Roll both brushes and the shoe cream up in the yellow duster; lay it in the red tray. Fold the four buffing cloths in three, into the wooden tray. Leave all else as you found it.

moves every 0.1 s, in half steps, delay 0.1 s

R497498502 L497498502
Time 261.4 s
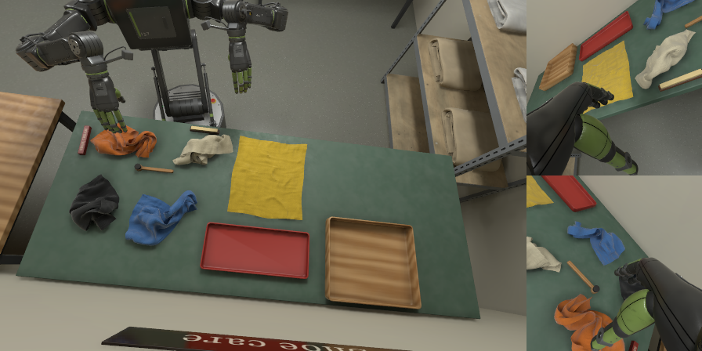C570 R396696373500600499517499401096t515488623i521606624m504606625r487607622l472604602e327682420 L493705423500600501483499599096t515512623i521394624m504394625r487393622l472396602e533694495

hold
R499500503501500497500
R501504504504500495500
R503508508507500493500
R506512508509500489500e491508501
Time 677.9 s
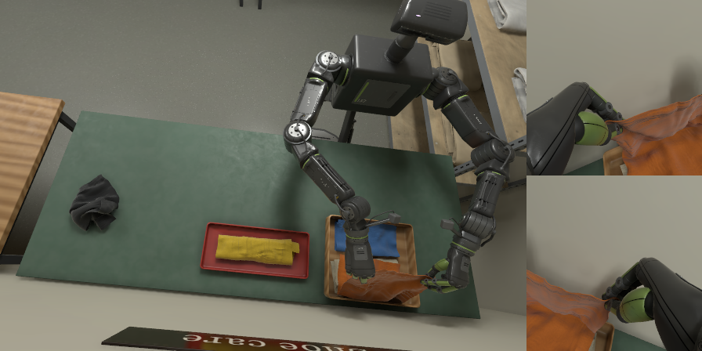C570 R593699244529587460489461408000t515541624i525549625m506545625r490543556l478542551e544685350 L645704237461586468510539592000t514457624i524453625m506450626r490457556l478458551e713680336

R504522541512500499500e480500509 L504522541510500498500
R505518538510500498500e483498507 L505520538510500498500
R502508523e492502503 L504510524507500500500
Re502506499
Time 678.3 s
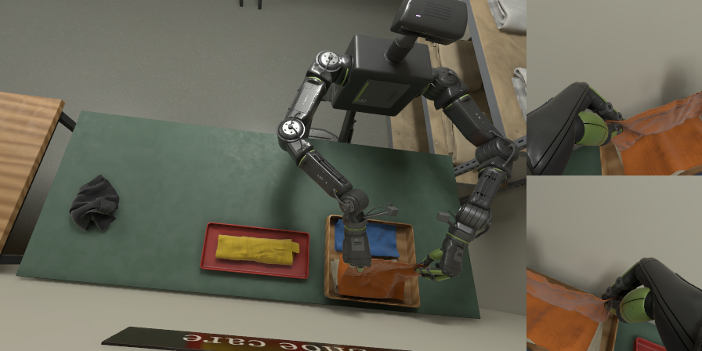C570 R594704251530589466488468406000t515541624i525549625m506545625r490543556l478542551e540685352 L646709245462589474511532594000t514457624i524452625m506450626r490457556l478458551e717681338

hold
L498498501
R499498503
hold
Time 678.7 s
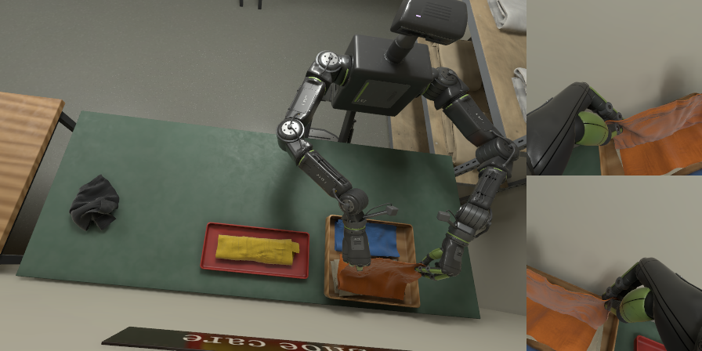C570 R594704251530589466488468406000t515541624i525549625m506545625r490543556l478542551e540686352 L646709245462589474511532594000t514457624i524452625m506450626r490457556l478458551e717681338

R500498507503500501500 L500500507
R502506520504500499500 L502508520504500499500e507496503
R505516535509500499500 L505516535509500499500
R507522541510500498500 L505518543510500498500
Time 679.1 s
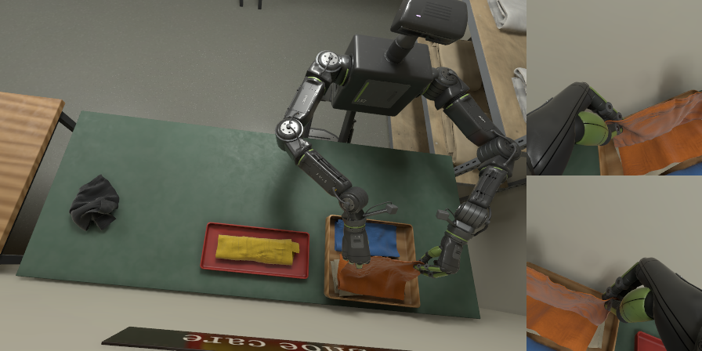C570 R595706255530590469488472405000t515541624i525549625m506545625r490543556l478542551e538686353 L646711248462590477511529595000t514457624i524452625m506450626r490457556l478458551e720680339

R507520541510500498500 L506520540510500498500
R505522538512500499500 L505522538512502499500
R505526535513500498500 L505524535512502499500
R505530528513500498500 L505528528513500498500
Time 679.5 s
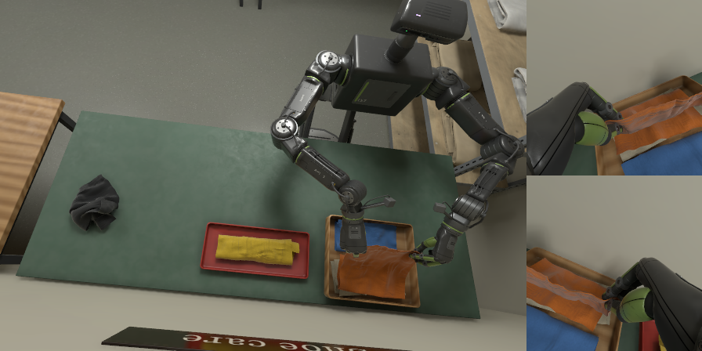C570 R596712263531592477488480403000t515542624i525549625m506545625r490543556l478542551e535688355 L647716257463592485512521597000t514457624i524452625m506450626r490457556l478458551e724682341

R504532517512498499500 L504532517513500498500
R501534497504498499500 L501530497504500499500
R498530480496500501500 L497526478496500501500
R496526469493500500500 L496522469493500500500
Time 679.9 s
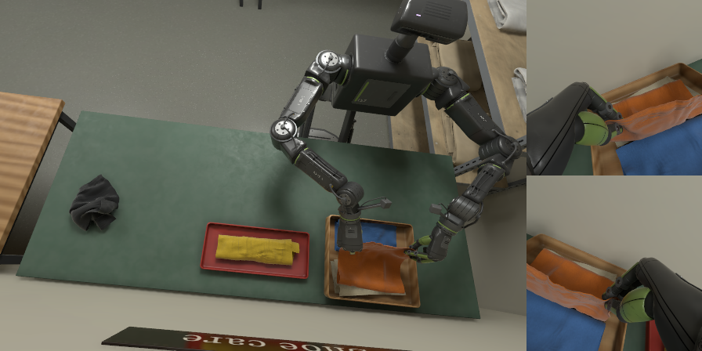C570 R597719263532593480488483402000t515542624i525549625m506545625r490543556l478542551e536692355 L648723257463592488512517598000t514457624i524452625m506450626r490457556l478458551e723685341

R495522465493500500500e521508488 L496518466493500500500e475508488
R495518462 L496516466494500502500
R497516463496500501500 L495514465494500502500
R495518465493500500500 L495516465496498501500
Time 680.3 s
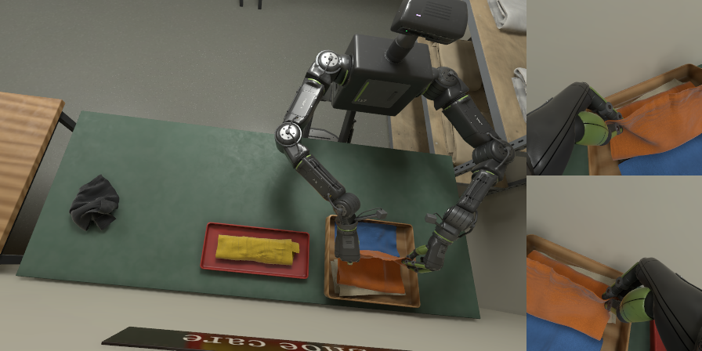C570 R596724254531592477489480403000t515542624i525549625m506545625r490543556l478542551e541693352 L647728248462591484512521597000t514457624i524452625m506450626r490457556l478458551e718687338

R495518465491500501500 L496516466493498500500
R495522465493500500500 L494518467493500500500
R496522466493502500500 L496518469493500500500
R494522467491502501500 L496520469491500501500
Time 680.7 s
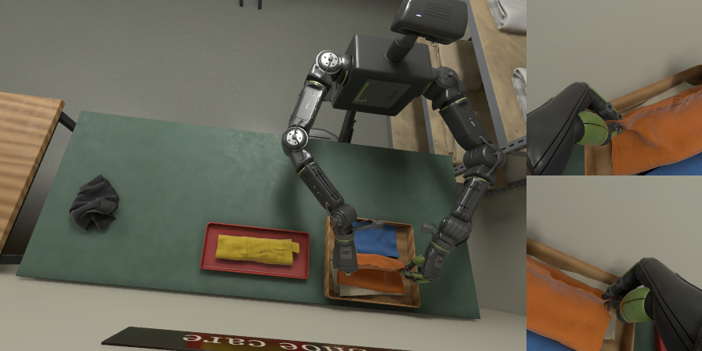C570 R595730245531591472488475404000t515542624i525549625m506545625r490543556l478542551e547696350 L646732240462591480511526596000t514457624i524452625m506450626r490457556l478458551e711690336

R494524467491500501500 L497520468491500501500
R496524466491500501500 L497520468491498501500
R497522468491500501500 L494520470491498501500
R497520471493500500500 L495518472493500500500
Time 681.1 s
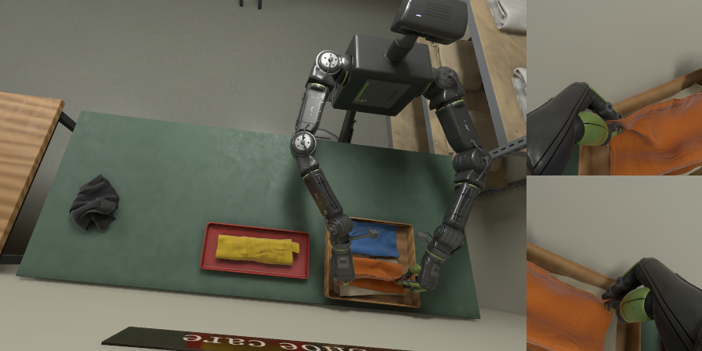C570 R594735236530589467489469406000t515542624i525549625m506545625r490543556l478542551e556699348 L645737232462589474511532594000t514457624i524452625m506450626r490457556l478458551e703695334

R496518473493500500500 L496514473493500500500
R496512481494500502500 L496510481
R498510490 L498508490496500501500
R501502497 L498502497
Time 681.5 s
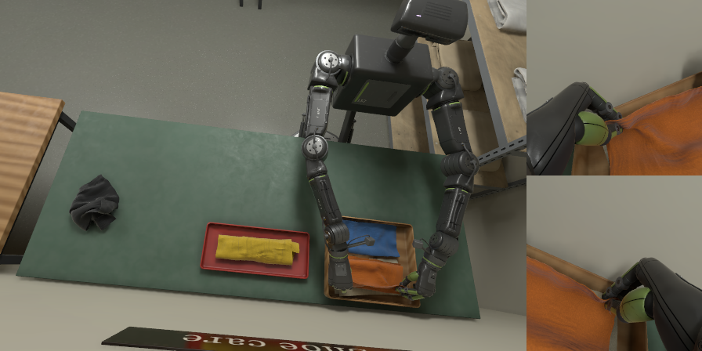C570 R593739230530588464489465407000t515541624i525549625m506545625r490543556l478542551e567699346 L645741226461588471511535593000t514457624i524453625m506450626r490457556l478458551e695698333

R501498504
R499496506497502499500
hold
R500496507498500501500
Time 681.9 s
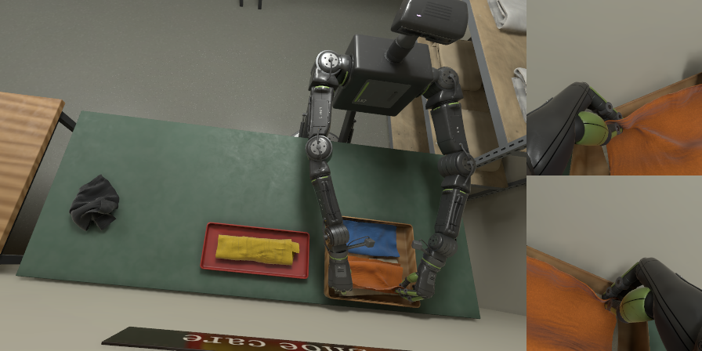C570 R593739230530588463488465407000t515541624i525549625m506545625r490543556l478542551e568699345 L644741226461587471511536593000t514457624i524453625m506450626r490457556l478458551e694698333

hold
hold
hold
hold
R500496510 L500496507
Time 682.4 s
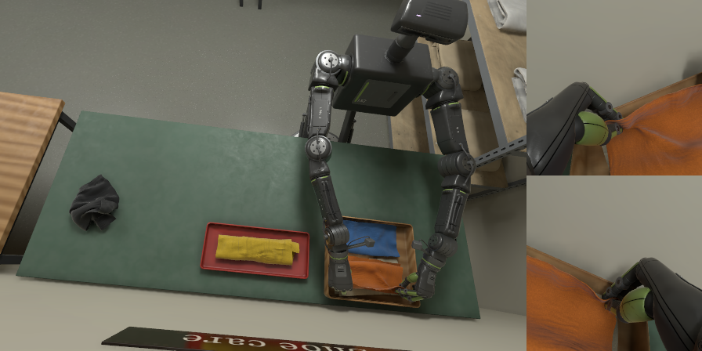C570 R593739230529588463489464407000t515541624i525549625m506545625r490543556l478542551e567699346 L644741226461587471511536593000t514457624i524453625m506450626r490457556l478458551e694698333

L501496509
hold
hold
hold
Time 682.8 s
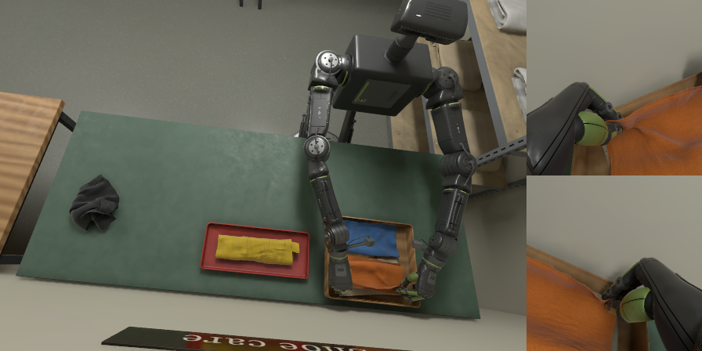C570 R593739230529588463489464407000t515541624i525549625m506545625r490543556l478542551e566700346 L645741226461587471511536593000t514457624i524453625m506450626r490457556l478458551e695698333

R499492506t505538478m498484488 L499494506t507461477m498520487
R496490505t503526487i495489494m499494494r500499502l500499501 L501490504t505474486i497508495m499510492r500501502l500501501
R495490506t500500498i500509501m500512500r500499504l501498505 L502488503498498501500t502501498i501490501m500490500r500501504l500501503
R495490506497500499500t500482500i500518501m501524501r500497507l501497506 L505490504t501520500i501479501m501476501r500504507l501502507
R496488505t499477501i500519500m500523502r500498508l501498506 L505490504497500499500t501525501i499476501m499479500r500502508
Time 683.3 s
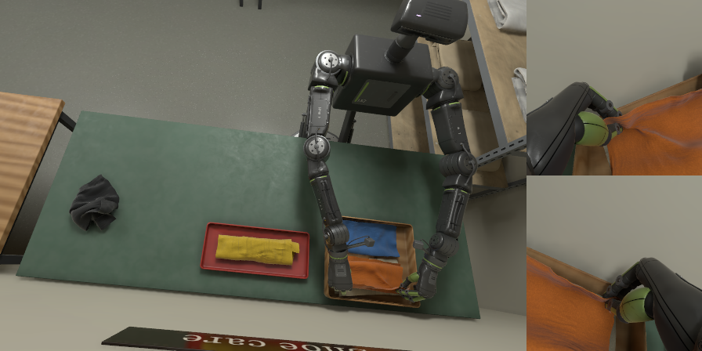C570 R592738230529588462489464407000t517543623i525556626m506550623r490542559l479541554e565699346 L645739226461587470510536593000t515456623i525447625m507445625r490458559l478459553e695698333

R496490505t498477501i499517499m500521501r500499505l500499504 L505490504t500524501i498481499m499484499
R496490505498500501500t499491500i499508499m500509500r500500502 L505490504t500510500i499491499m499496499l500500502
R495490506m500503500r500500501l500500502 L505490504498500501500t500502500i500498500l500500502
R495490506t500501500i500499500m500499500r500500501 L504490502497500499500r500500501
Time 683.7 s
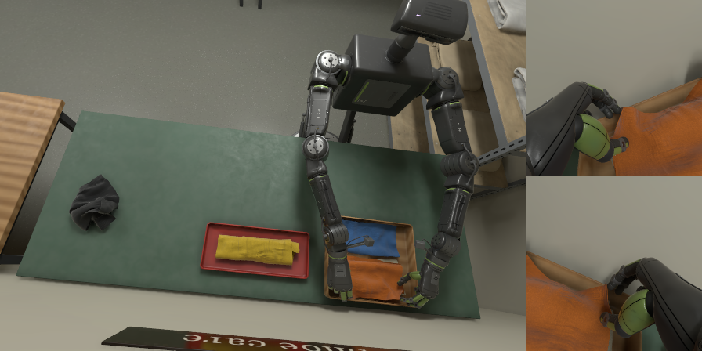C570 R592736230529587461489463408038t515520624i524573625m506574625r490540565l479539559e564699346 L646738225461587469510537592040t515481624i524426625m506426625r490460565l479461559e696697333

R495490506497500499500 L502488503
R495484506 L503482505498500501500
R493476507t500501500 L506476505498500501500
R498468511 L505470511
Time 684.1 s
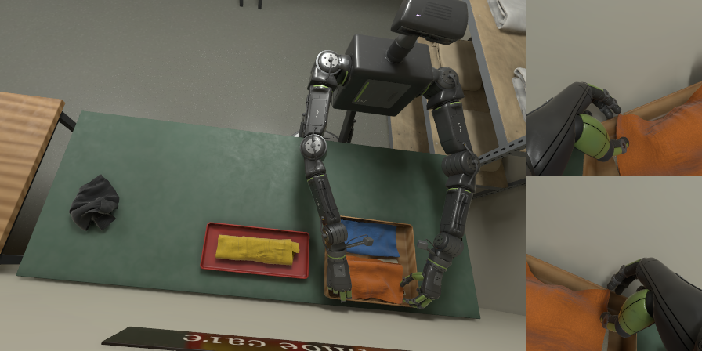C570 R590734230529587460489462408036t515521624i524572625m506572625r490540566l479539560e562698346 L648735225461586468510539592038t515480624i524427625m506427625r490460566l479461560e698696333

R496462515 L506462515e523478501
R497454524e462476505 L506454523e534470501
R498446533503500501500e455474509 L507446531504500499500e539464504
R501442543509500499500e458476510 L508440543509500499500
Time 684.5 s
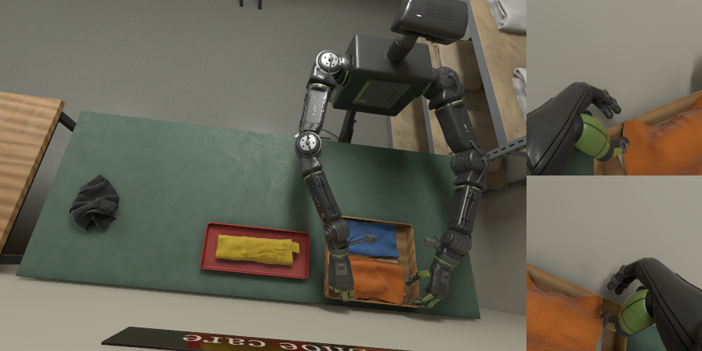C570 R590726233529587460489462408036t515522624i524572625m506572625r490540566l479539560e553694348 L649727228461586468510538592038t515480624i524427625m506427625r490460566l479461560e706690334

R504438551513500498500e460472513 L508436553512500496500
R508434560515500497500e460466513 L507436563515502497500
R509434569518500497500 L508434572518502497500
R509436576519500496500 L510436578519500499500
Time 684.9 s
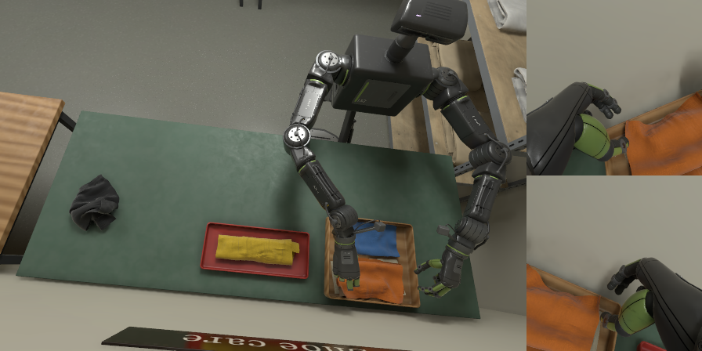C570 R591712245530590469488471405035t515522624i524572625m506572625r490540566l479539560e542687351 L651714240462590477511529595038t515480624i524427625m506427625r490460566l479461560e717680338

R510438581519500496500 L509440584519500499500
R512442584519498496500 L509444586519502496500
R511448587518498497500e473464517 L510446588519502496500
R511454587518500497500 L510454588518502497500
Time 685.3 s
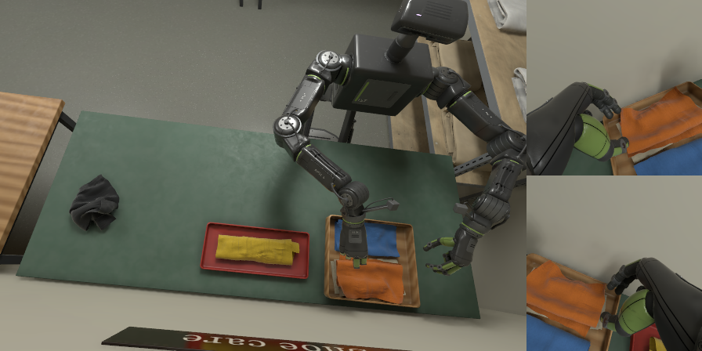C570 R593699263532593481488484402035t515522624i524572625m506572625r490540566l479539560e534679356 L653701258464593489511516598038t515480624i524427625m506427625r490460566l479461560e727673344

R512460584516500499500 L510460585516502499500e534474528
R510468574516498499500 L509470576514502500500
R507476563515498497500 L507478563513502498500
R507484549510500498500 L504486548510502498500
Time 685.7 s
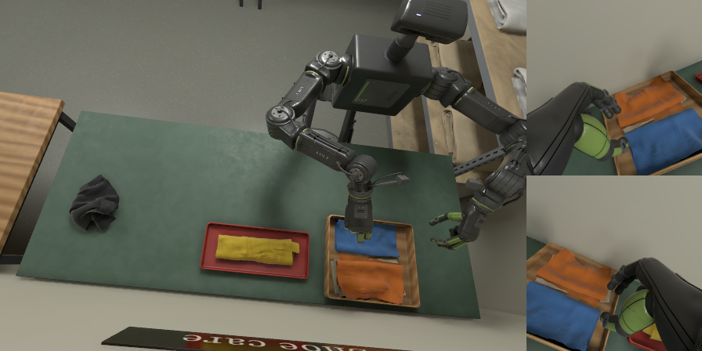C570 R595692281533594492488496401035t515522624i524572625m506572625r490540566l479539560e529675359 L655694276464593500511505599038t515480624i524427625m506427625r490460566l479461560e733668349

R504492534507500500500 L502492535509500499500
R503496518 L501496519504500499500
L500496507
R499498503
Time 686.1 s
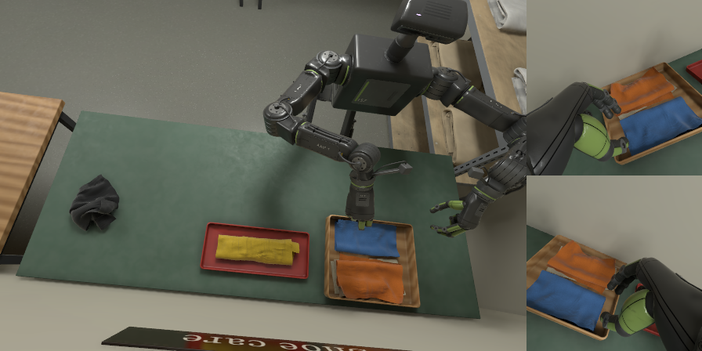C570 R596691287533594496488500401035t515522624i524572625m506572625r490540566l479539560e529674360 L656692282465594504511500599038t515480624i524427625m506427625r490460566l479461560e735668350

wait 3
R500498500 L498498501
R501498497
L500500500
hold
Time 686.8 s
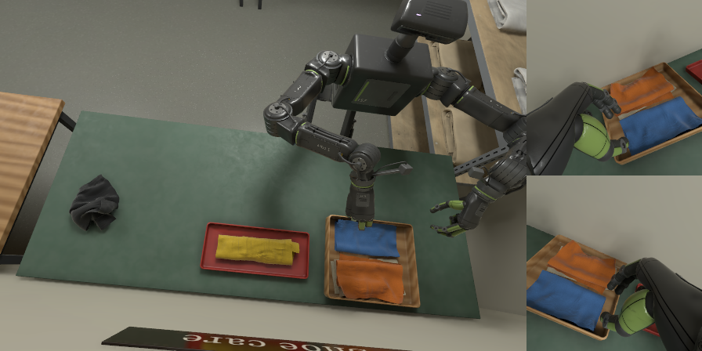C570 R596691287533594496488500401035t515522624i524572625m506572625r490540566l479539560e529674360 L656692282465594504512500599038t515480624i524427625m506427625r490460566l479461560e734668350

L498498501
hold
R502506499500498500500 L496504498499502498500
R504520488499494503500 L489516488499506496500
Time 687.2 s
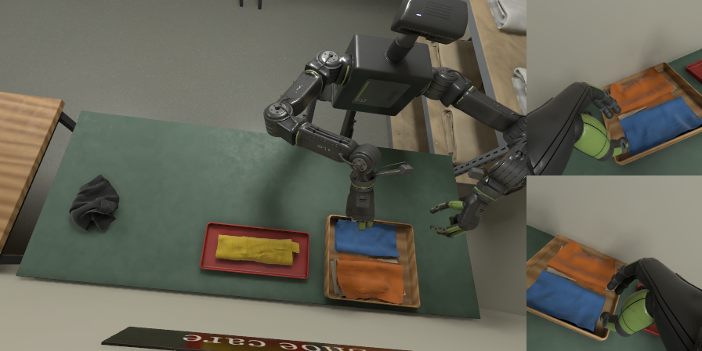C570 R596691286533594496489500401035t515522624i524572625m506572625r490540566l479539560e529675360 L656693281466594504512500599038t515480624i524427625m506427625r490460566l479461560e734668350

R509536474500490507500 L482532474498510494500
R512548465500488510500 L476542465497512492500
R514554461500486510500 L474548462498514490500
R514556461501486512500 L473550461496514488500e455510470
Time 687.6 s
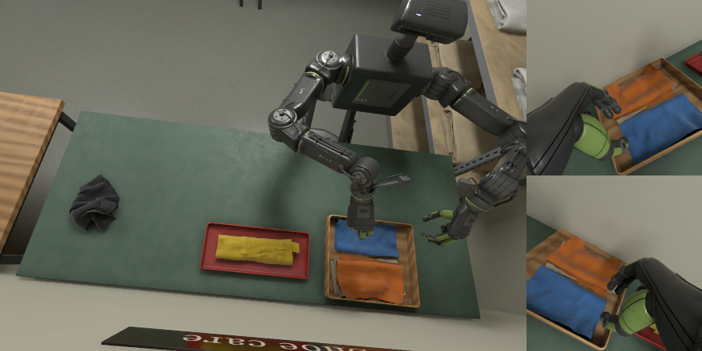C570 R599701279527596499498500400035t515522624i524572625m506572625r490540566l479539560e534679356 L651702274472596506521500598038t515480624i524427625m506427625r490460566l479461560e727671344

R513556459501486512500e535514481 L473550458496514488500
R512554460498484511500 L474548459495514489500
R512550458498484511500 L474550459496514491500
R511550453498486511500 L474548455496514491500
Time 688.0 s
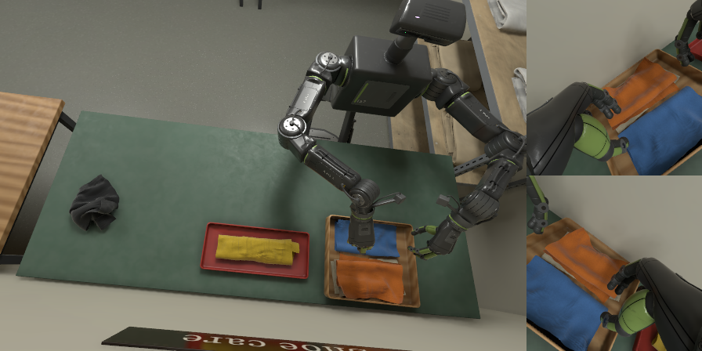C570 R601714269518598502510500400035t515522624i524572625m506572625r490540566l479539560e543682351 L646714264481598506532500595038t515480624i524427625m506427625r490460566l479461560e717675338

R510550452498488511500 L475548454495514489500e439516474
R510548452498488511500 L475548454493512490500
R509546457497488509500 L477544460493510490500
R508546465497490509500 L481546469494510492500
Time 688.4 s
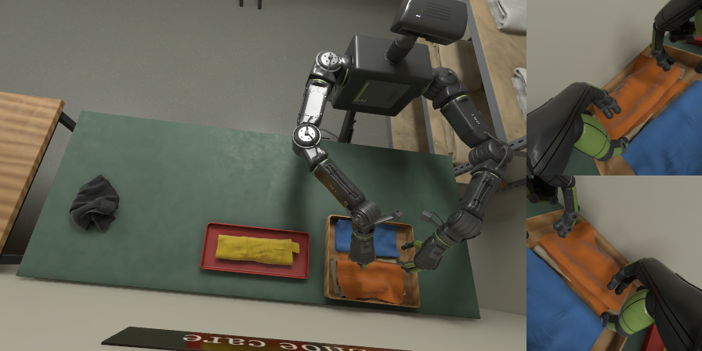C570 R603726258510599503519501402035t515522624i524572625m506572625r490540566l479539560e556686346 L641725253490599505541500591038t515480624i524427625m506427625r490460566l479461560e704680333

R506540477496492508500 L487542477495508493500
R504536485 L493538486
R502532492 L494530492
R501524497 L496524498
